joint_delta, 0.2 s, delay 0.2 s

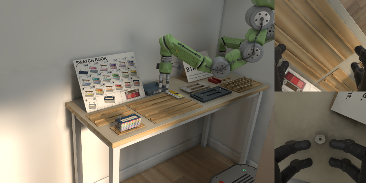R joints 11 46 -1 38 148 96 115, 644 -322 17, 3 -6 -100, 90 43 0, 29, tips 18 -23 131, 18 23 131, -18 23 131, -18 -22 131. L joints 46 2 41 75 106 164 16, 382 509 144, 0 0 -100, -72 69 0, 126, tips 18 72 147, 18 -72 147, -18 -71 147, -18 71 147. Torso joints 770. Base. Camera -685 1481 711, 74 -55 -39, -58 -81 4

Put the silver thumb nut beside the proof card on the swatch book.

R501520483475512471513499i500500500m500500500r500500500 Lt500500500i500500500m500500500r500500500 B500500500
